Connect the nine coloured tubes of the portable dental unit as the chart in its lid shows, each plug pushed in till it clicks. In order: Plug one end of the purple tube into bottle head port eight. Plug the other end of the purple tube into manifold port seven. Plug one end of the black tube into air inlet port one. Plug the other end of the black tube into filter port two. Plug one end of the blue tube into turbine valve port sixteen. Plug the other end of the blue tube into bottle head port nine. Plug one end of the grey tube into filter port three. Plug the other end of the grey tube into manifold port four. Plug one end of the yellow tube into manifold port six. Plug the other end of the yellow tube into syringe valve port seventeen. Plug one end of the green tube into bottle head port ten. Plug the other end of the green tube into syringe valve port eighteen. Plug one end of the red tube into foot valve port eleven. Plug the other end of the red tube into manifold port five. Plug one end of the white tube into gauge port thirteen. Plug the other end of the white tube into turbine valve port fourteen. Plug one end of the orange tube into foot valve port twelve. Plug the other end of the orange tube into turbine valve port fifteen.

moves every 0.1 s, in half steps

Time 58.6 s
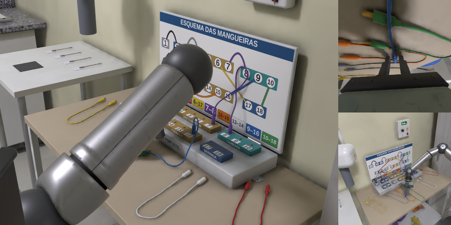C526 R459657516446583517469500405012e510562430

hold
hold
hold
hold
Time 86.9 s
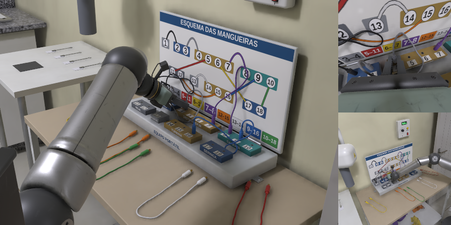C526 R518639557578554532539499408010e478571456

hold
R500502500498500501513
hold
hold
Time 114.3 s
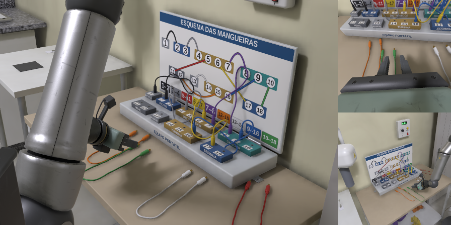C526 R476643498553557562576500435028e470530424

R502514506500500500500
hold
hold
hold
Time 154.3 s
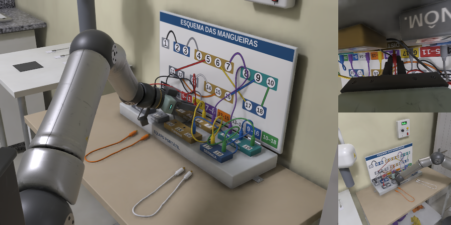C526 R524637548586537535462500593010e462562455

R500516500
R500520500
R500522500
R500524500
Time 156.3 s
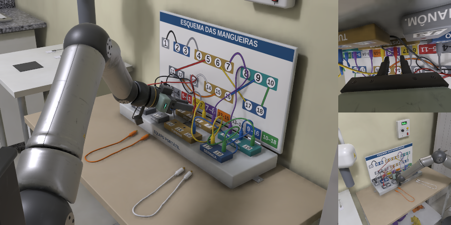C526 R519633544586538535462500593028e459558453

R465454451490496510500
R466458430480488520500
R475468405472482529500e530400404
R487480389467478536500
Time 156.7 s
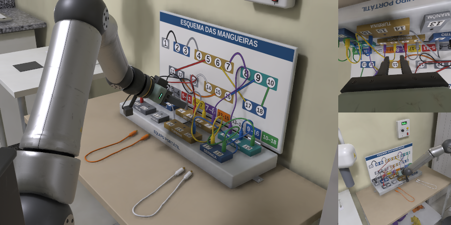C526 R513625527574557536452508587028e461539438

R500492382464474538500
R503500379465470540500
R507508381469470539500
R509512387472470539500
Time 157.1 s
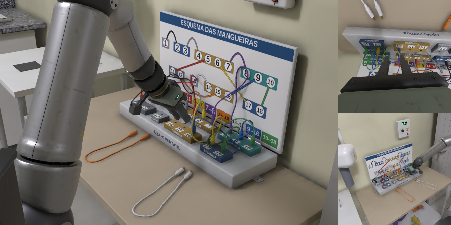C526 R514625500546583532431511572028e469524414

R508518395475470537500
R507524401478470534500e558488428
R503534419485474529500
R506544440489482521500
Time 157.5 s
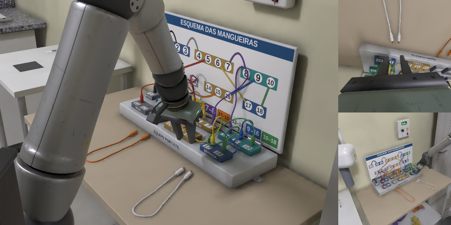C526 R515630482522594527417503556028e480520398

R503546465494490512500
R502542483
R502528493
R500512497498500501500
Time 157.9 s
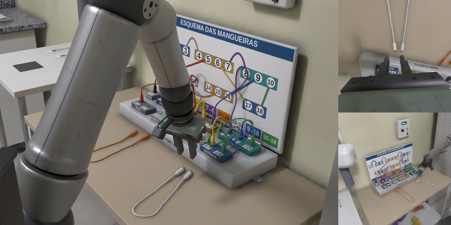C526 R515639477516596525415500552028e485522398

hold
hold
R501510502501500502495
R500524503501500504500
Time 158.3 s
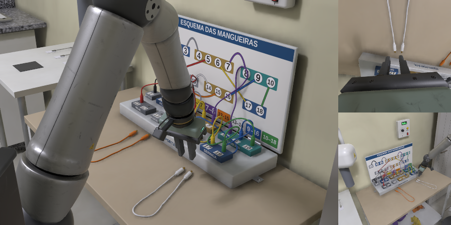C526 R515641477515596525415499552023e486523399

R501540502500500507500
R501548504500500510500
R502552503499500508500
R501550502499500506500
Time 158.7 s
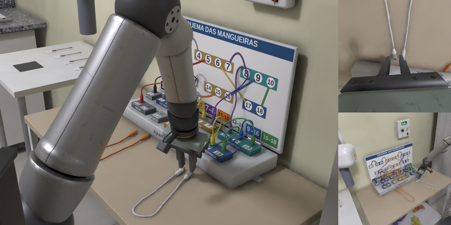C526 R516652478509597525415494552023e493528403

R498540501
R501528502
R500514500
hold
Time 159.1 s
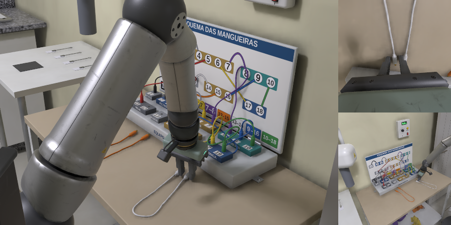C526 R516657478508597525415494552023e496531407

hold
R500498500500500500477
hold
R500500500
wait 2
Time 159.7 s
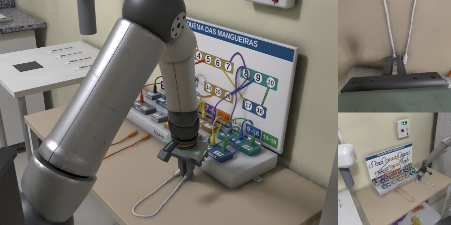C526 R516657478508597525415494552010e496531407

hold
R498480501
R496460501
R490446503
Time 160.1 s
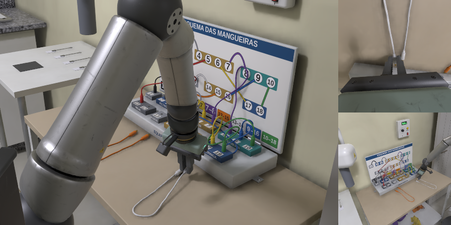C526 R515651478508597525415494552010e494529404

R480438507
R466428511500496497500e463472468
R454420515500490493500e450468471
R440418521497480482500e434466480
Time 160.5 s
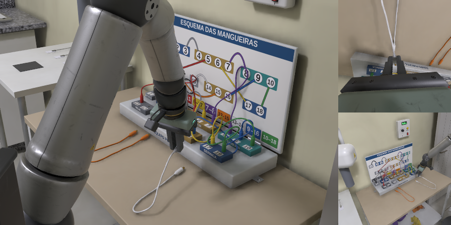C526 R507634481511596525412498548010e485522398

R427418526495470474500e423468486
R421424528493464468500
R416428529492460466500
R413430531489460466500
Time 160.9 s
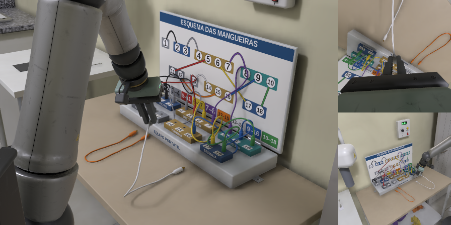C526 R488617487528593525405523520010e469516395

R413432534485460464500
R414436536482460463500
R412436537480462465500
R412436537479464466500
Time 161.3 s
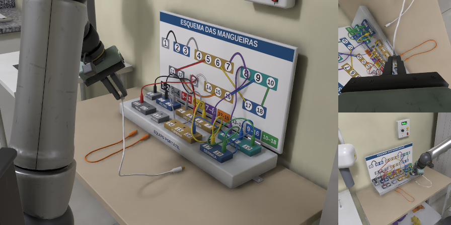C526 R471604494543587524412546491010e462516399

R413438541478464464500
R416436545475464464500e491526570
R419436549473466465500e487534581
R429440562472468466500
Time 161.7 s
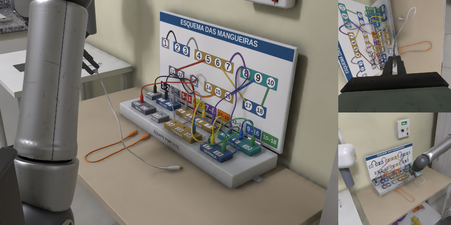C526 R450587506561576522437563455010e459522414

R443448574470468465500
R486476587468470464500
R529506591466472466500
R565534581464472467500
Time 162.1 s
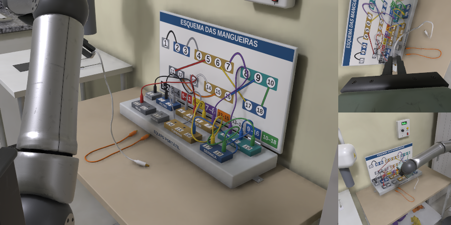C526 R448583522573566519462562431010e452535434

R583550565463474465500
R593558555462476466500e518550549
R592564551460478468500e521552544
R594568544458480469500e517554542
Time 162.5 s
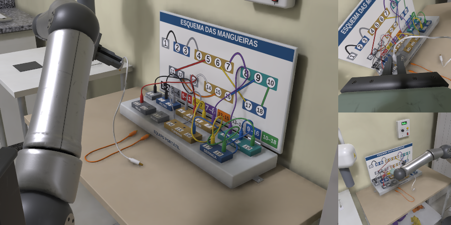C526 R469597536586549515494540409010e455546445

R590570539457482467500e516558541
R588574536458484469500
R584576534459486473500
R575574528466490478500
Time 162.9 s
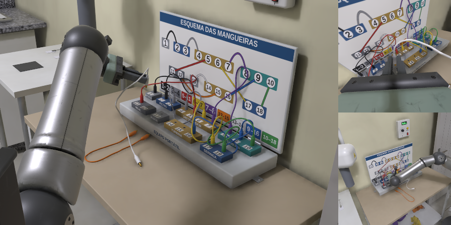C526 R487612544593533512510509401010e457560454

R564572524478494484500
R549568518488496491500
R537562512495498496500
R523552507497500500500e515538513
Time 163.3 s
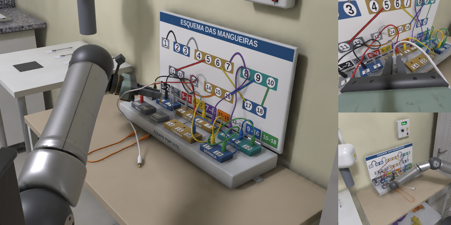C526 R496625547595529512512501401010e459571460

R512542503
R506524501
hold
hold
